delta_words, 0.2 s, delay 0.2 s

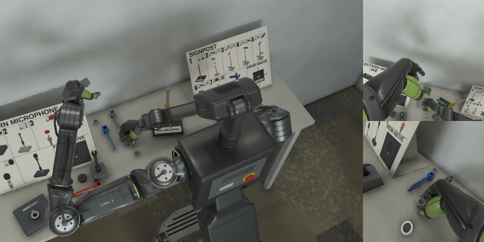R -167 1575 935, -21 93 -32, -83 0 55, 10, tips 16 29 124, 15 65 125, 7 44 69, -9 40 61, -21 40 55. L -247 1094 848, 48 64 59, 77 0 -63, 25, tips 15 -19 125, 15 -74 126, 7 -43 74, -10 -41 66, -21 -39 60. Base. Camera 1590, 4 83 56, 100 -5 0

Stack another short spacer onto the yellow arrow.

R right 2 up 26 away 2 close 10t500506499i501495499m500500495r499501496l500501497 L right 0 close 1t500500500i500500500m500500500r500500500l499500499 B500500500
